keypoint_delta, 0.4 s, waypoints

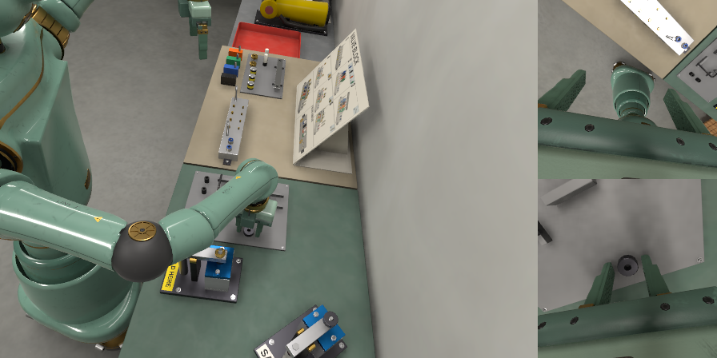R 51 772 467, 1 100 -1, 97 -1 -23, 39. L -127 507 883, 0 100 0, 33 0 -94, 110. Base. Camera 1653, 10 76 64, 99 -13 0

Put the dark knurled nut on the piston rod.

R500495500538500491462501509 L500500500 B500500500
